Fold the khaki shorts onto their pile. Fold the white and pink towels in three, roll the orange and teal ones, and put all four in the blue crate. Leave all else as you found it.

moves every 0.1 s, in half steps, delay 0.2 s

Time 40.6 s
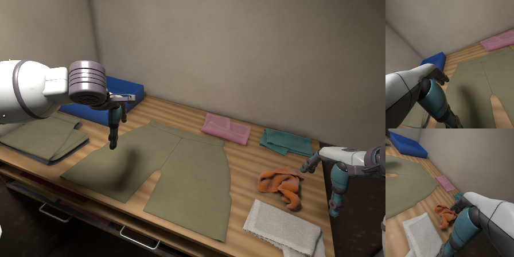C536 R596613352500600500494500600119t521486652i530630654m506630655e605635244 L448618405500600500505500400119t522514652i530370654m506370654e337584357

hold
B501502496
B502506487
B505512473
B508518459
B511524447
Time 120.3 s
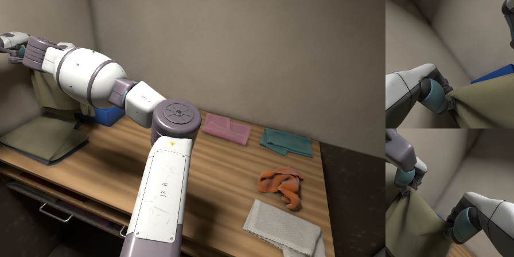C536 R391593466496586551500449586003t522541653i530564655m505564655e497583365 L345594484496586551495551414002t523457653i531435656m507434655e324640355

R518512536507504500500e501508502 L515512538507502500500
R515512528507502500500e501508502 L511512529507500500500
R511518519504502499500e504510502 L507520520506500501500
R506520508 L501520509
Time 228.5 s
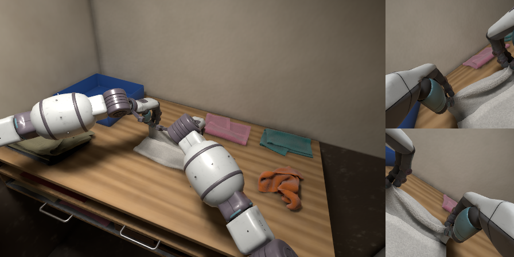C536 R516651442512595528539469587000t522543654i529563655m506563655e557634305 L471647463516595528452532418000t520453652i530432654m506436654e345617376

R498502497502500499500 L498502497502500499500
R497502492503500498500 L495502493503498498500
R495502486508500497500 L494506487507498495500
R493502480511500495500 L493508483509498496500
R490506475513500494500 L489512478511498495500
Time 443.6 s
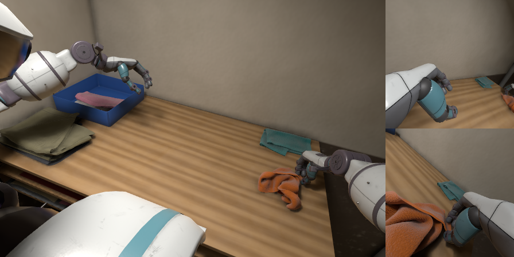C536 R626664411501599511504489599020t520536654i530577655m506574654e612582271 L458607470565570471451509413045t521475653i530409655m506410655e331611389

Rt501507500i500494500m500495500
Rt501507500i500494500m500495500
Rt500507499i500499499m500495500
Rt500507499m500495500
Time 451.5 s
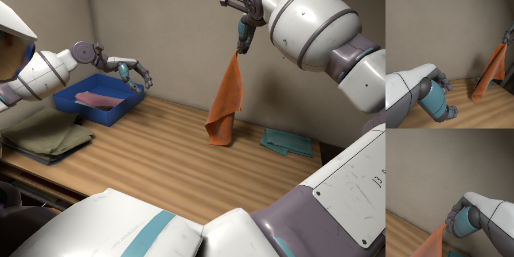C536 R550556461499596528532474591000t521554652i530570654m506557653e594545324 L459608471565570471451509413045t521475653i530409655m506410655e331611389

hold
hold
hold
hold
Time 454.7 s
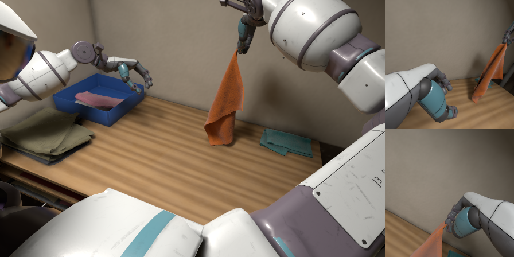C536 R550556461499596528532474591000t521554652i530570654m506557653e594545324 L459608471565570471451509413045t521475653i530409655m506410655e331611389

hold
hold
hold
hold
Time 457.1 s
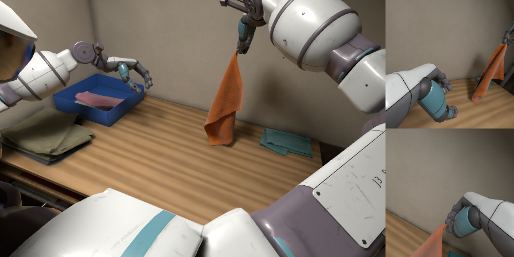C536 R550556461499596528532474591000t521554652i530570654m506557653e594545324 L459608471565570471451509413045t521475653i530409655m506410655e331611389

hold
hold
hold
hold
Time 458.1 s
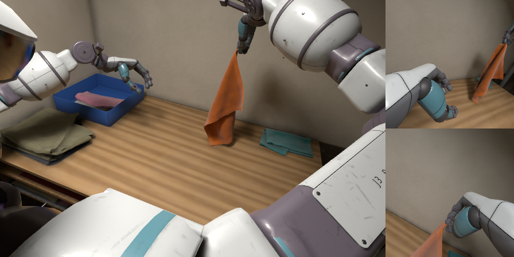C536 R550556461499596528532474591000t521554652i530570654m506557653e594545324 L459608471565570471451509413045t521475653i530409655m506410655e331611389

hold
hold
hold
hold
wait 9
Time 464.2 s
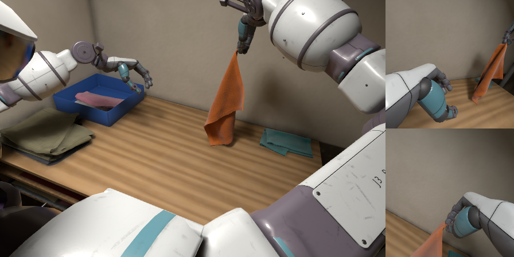C536 R550556461499596528532474591000t521555652i530570654m506557653e594545324 L459608471565570471451509413045t521475653i530409655m506410655e331611389

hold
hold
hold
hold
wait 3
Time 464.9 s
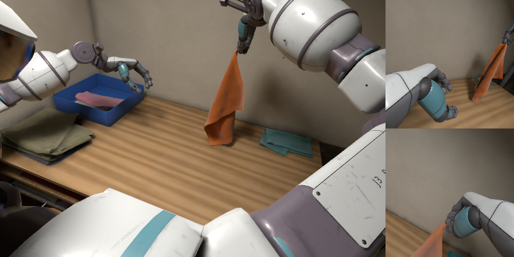C536 R550556461499596528532474591000t521555652i530570654m506557653e594545324 L459608471565570471451509413045t521475653i530409655m506410655e331611389

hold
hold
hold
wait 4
R501500502499500498500
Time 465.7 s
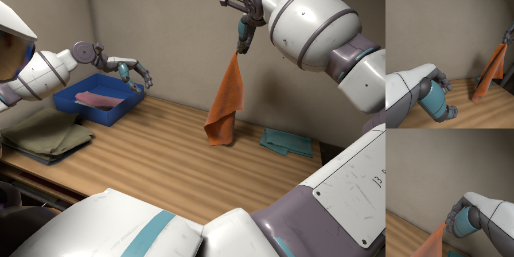C536 R550556461499596528532474591000t521555652i530570654m506557653e594545324 L459608471565570471451509413045t521475653i530409655m506410655e331611389

R501500502497502495500
R501500502495502493500
R500500503494502492500
R501500504492502489500e486478515
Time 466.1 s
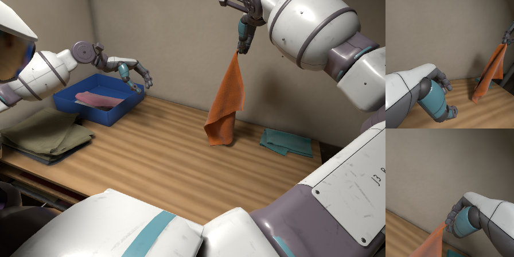C536 R550556462501596526532475591000t521555652i530570654m506557653e593544324 L459607471565570471451509413045t521475653i530409655m506410655e331611389

R502500506490504485500
R503500508488506484500
R501502509488506484500
R501502509489504481500
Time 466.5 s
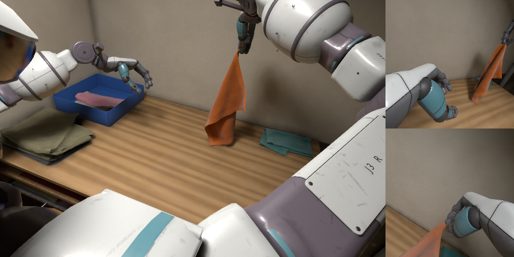C536 R551556462510597520532478592000t521555652i530570654m506557653e591541327 L459608471565570471451509413045t521475653i530409655m506410655e331611390

R503500508489504481500
R502500506486506480500
R503502508486506480500
R503502508487506482500
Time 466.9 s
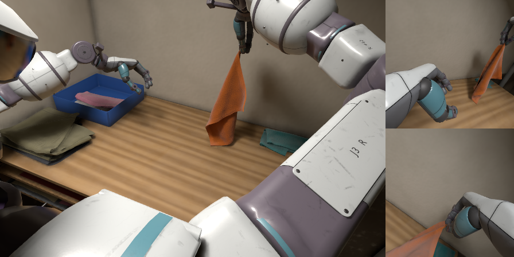C536 R552557464523597512533481592000t521555652i530570654m506557653e586537333 L459608471565570471451509413045t521475653i530409655m506410655e331611390

R503502508487506482500e470476524
R503502508488504479500
R503502508488504479500
R503504508487506482500
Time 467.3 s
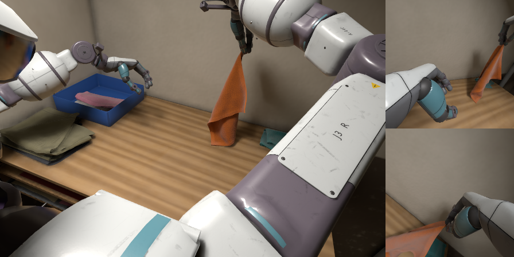C536 R554557465536593501535486593000t521555652i530570654m506557653e579532339 L459607471565570471451509413045t521475653i530409655m506410655e331611390

R503502508487506482500
R503502508486506480500
R503504508486504480500
R503502508489504481500
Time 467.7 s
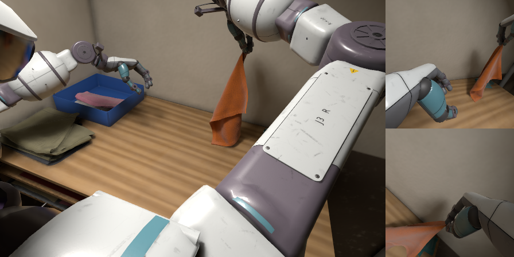C536 R555558466548587491537489592000t521555652i530570654m506557653e573529344 L459607471565570471451509413045t521475653i530409655m506410655e331611389

R503502508489506481500
R503504508487506482500e463486524
R503504508486504480500
R504502509486504480500
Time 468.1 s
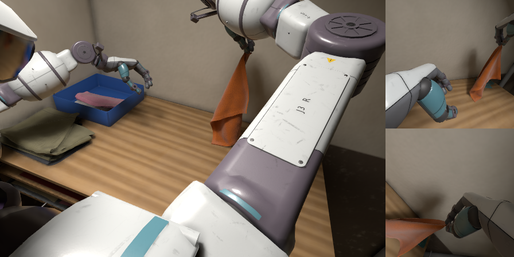C536 R556558467558580483539492592000t521555652i530570654m506557653e566527350 L459608471565570471451509413045t521475653i530409655m506410655e331611390

R503504508487506482500
R503506508489506481500
R506506508489504481500
R506504508486504480500
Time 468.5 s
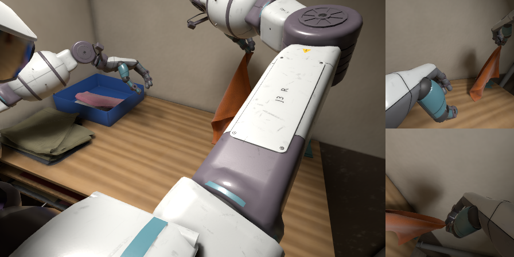C536 R557558468567568472542496591000t521555652i530570654m506557653e558526355 L459608471565570471451509413045t521475653i530409655m506410655e331611390

R505504507486506480500
R503504508487506482500
R503504508489504481500
R505504507490504483500
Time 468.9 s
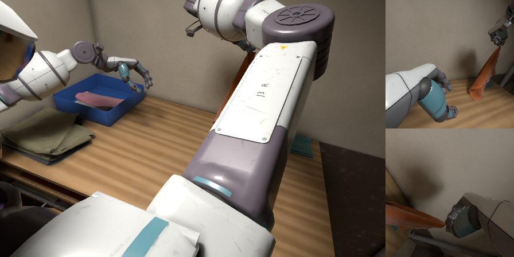C536 R559559469575555463545498589000t521555652i530570654m506557653e550526360 L459607471565570471451509413045t521475653i530409655m506410655e331611390

R503506505490504485500
R505504504491502487500
R502502503493502490500
R502502503494502492500e481500508
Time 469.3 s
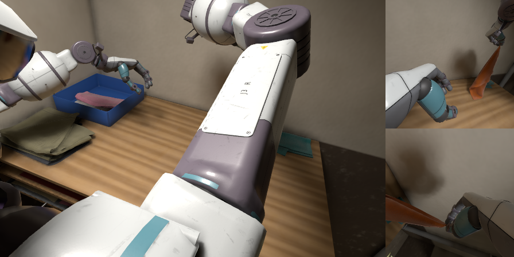C536 R560559470579545457548499588000t521555652i530570654m506557653e544528364 L459608471565570471451509413045t521475653i530409655m506410655e331611390

hold
R498500501498500497500
hold
R503502500
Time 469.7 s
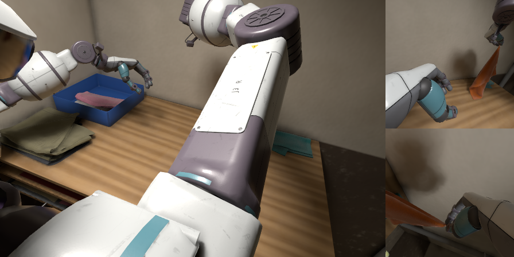C536 R561559471581538455549500587000t521555652i530570654m506557653e540529366 L459607471565570471451509413045t521475653i530409655m506410655e331611389

R503500500
hold
hold
hold
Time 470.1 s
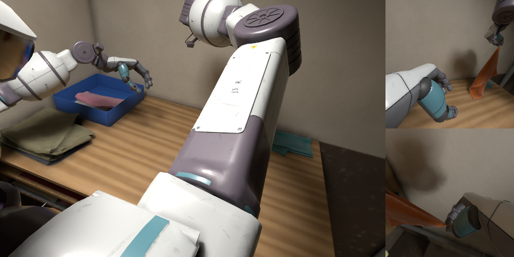C536 R561559471581537454549500587000t521555652i530570654m506557653e540529366 L459608471565570471451509413045t521475653i530409655m506410655e331611389

hold
hold
hold
hold
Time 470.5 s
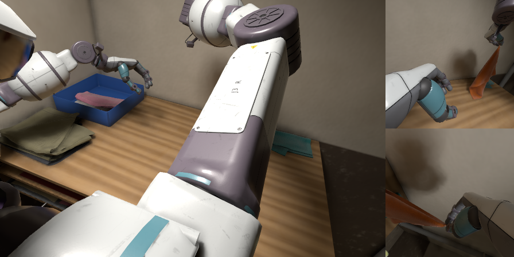C536 R561559471581537454549500587000t521555652i530570654m506557653e540529366 L459607471565570471451509413045t521475653i530409655m506410655e331611389

hold
hold
hold
hold
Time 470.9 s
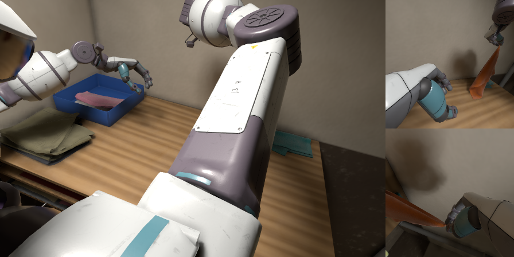C536 R561559471581537454549500587000t521555652i530570654m506557653e540529366 L459608471565570471451509413045t521475653i530409655m506410655e331611389

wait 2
R499498498500498500500
R499498498500496500500
R498494497501494502500
R495494496501490502500
R494490495501486502500
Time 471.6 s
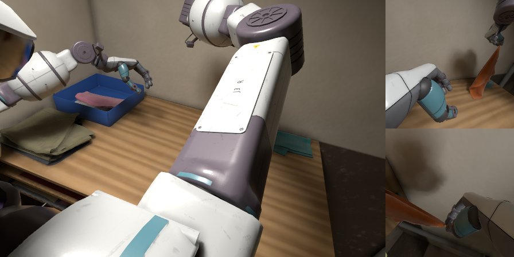C536 R561559471581537456548500588000t521555652i530570654m506557653e541528365 L459608471565570471451509413045t521475653i530409655m506410655e331611389

R493488493500484503500
R490484490501480504500
R489486488501476504500
R489484488501474504500e546474460
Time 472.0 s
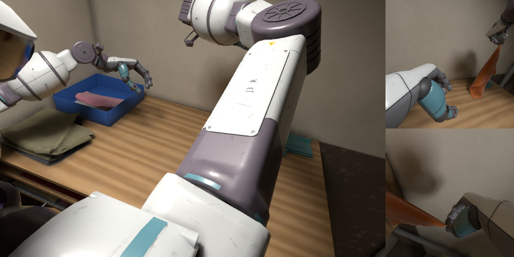C536 R559557470585539465538501593000t521555652i530570654m506557653e546525362 L459607471565570471451509413045t521475653i530409655m506410655e331611389

R489484488499472506500e546474458
R488482486499472506500
R490486485499472506500
R491484487499472506500
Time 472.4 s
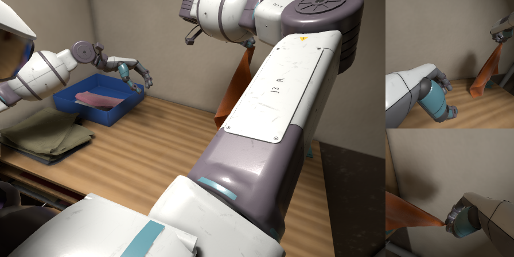C536 R557554469589541483518502598000t521555652i530570654m506557653e556520354 L459607471565570471451509413045t521475653i530409655m506410655e331611389

R490486485499470506500
R490488485501470504500
R490486485501472504500e542492456
R490490485498472504500e540496457
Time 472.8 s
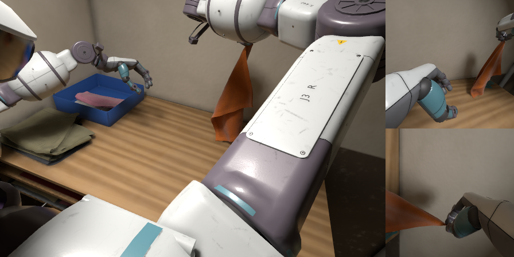C536 R554551466590544502497502600000t521555652i530570654m506557653e566518345 L459608471565570471451509413045t521475653i530409655m506410655e331611389

R490490485498470504500e542500456
R492496486498470504500e542504456
R492492486500472503500
R492490486500472503500
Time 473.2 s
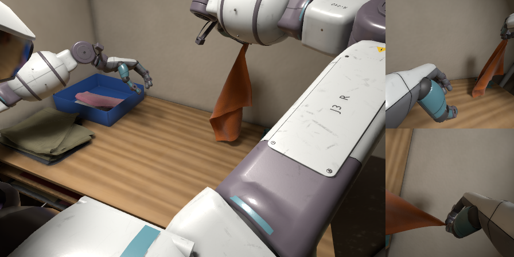C536 R552549464587546520476503597000t521555652i530570654m506557653e575518336 L459608471565570471451509413045t521475653i530409655m506410655e331611389

R491500484498470501500
R491500484498470501500
R492498486500470503500
R492498486500470503500e532508458
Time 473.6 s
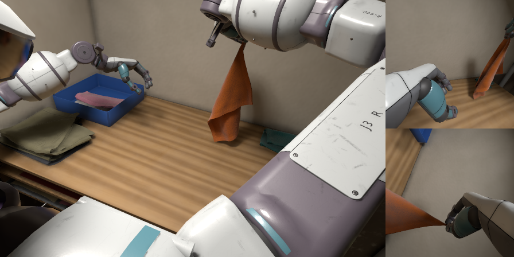C536 R549548462580546538456504590000t521555652i530570654m506557653e583519327 L459608471565570471451509413045t521475653i530409655m506410655e331611389

R493500483498470501500
R493500483497470500500
R492498486498470501500
R494502485498472501500
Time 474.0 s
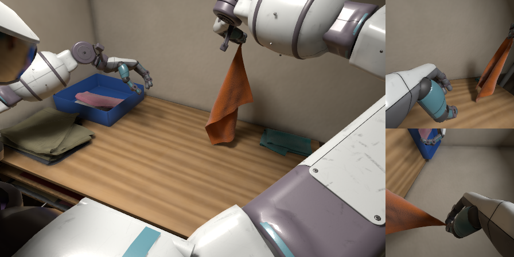C536 R547548459570547554437504578000t521555652i530571654m506557653e590521318 L459608471565570471451509413045t521475653i530409655m506410655e331611390

R494504485498470501500
R494502485498470501500e519504465
R494502485498470501500
R491500484497470500500
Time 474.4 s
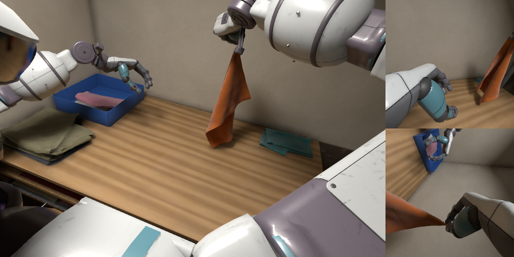C536 R545548456559547565424505565000t521555652i530571654m506557653e595524311 L459608471565570471451509413045t521475653i530409655m506410655e331611390

R493504483496470501500
R494502485497470502500
R495504486498472501500
R495506486497472500500
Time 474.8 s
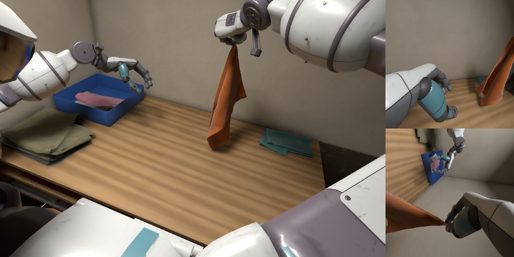C536 R542548453542549577411507544000t521555652i530571654m506557653e598525304 L459608471565570471451509413045t521475653i530409655m506410655e331611389

R492504486497470500500
R493504483497470500500e513534494
R494506485496470501500e512538496
R492506486496470501500e510540503
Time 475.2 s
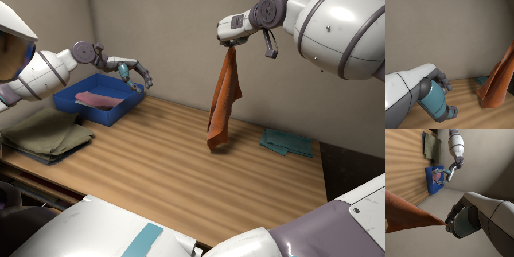C536 R540549450527549583404507527000t521555652i530571654m506557653e602531301 L459607471565570471451509413045t521475653i530409655m506410655e331611390

R492510486497470500500e510542503
R492508486498472501500e506536508
R492506486498472501500
R494506487497476500500
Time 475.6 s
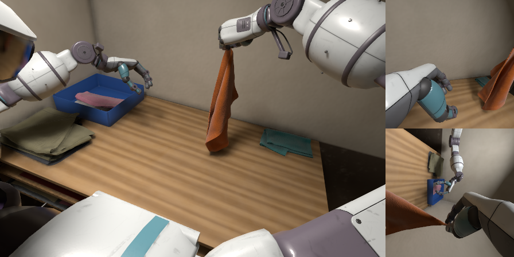C536 R537551446507551586400508504000t521555652i530571655m506557653e604538301 L459608471565570471451509413045t521475653i530409655m506410655e331611389

R495508489497480500500
R494506492497484500500
R497506495497488500500
R498502497500492500500
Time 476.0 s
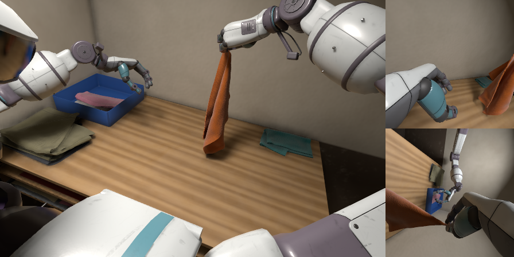C536 R536552443493552585401508487000t521555652i530571655m506557653e604544302 L459607471565570471451509413045t521475653i530409655m506410655e331611390

R498502497500494500500
hold
hold
hold
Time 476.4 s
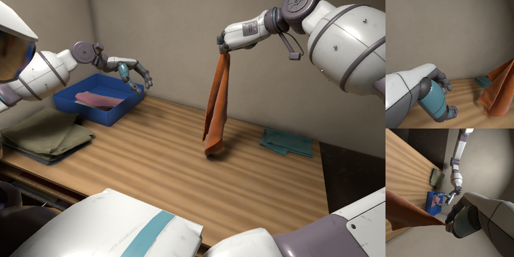C536 R535552443489552584402509482000t521555652i530571655m506557653e604547303 L459608471565570471451509413045t521475653i530409655m506410655e331611390

hold
hold
hold
hold
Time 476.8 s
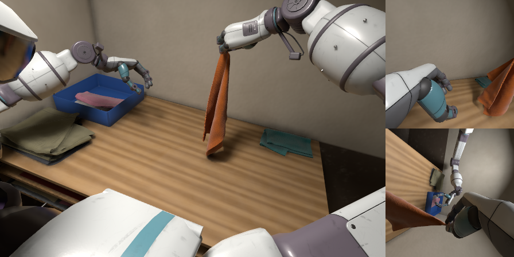C536 R535552443489552584402508481000t521555652i530571655m506557653e604547304 L459608471565570471451509413045t521475653i530409655m506410655e331611390

hold
hold
hold
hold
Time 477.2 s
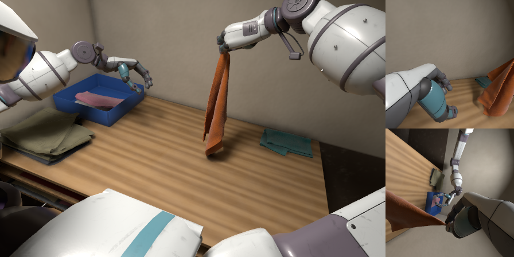C536 R535552443489553584402509482000t521555652i530571655m506557653e604547304 L459608471565570471451509413045t521475653i530409655m506410655e331611390

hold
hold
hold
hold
